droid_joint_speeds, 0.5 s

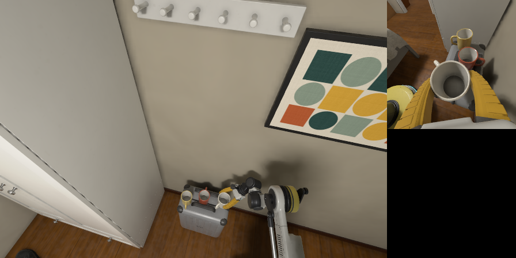R joints 30 73 162 -141 -97 -98, 575 -124 683, 21 60 -77, 94 -33 0, 75. Torso joints 104. Camera 271 281 2002, 55 -32 -77, -49 -87 1

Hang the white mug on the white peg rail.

[0.00, 0.00, 0.00, 0.00, 0.00, 0.00, 0.43, 0.099]
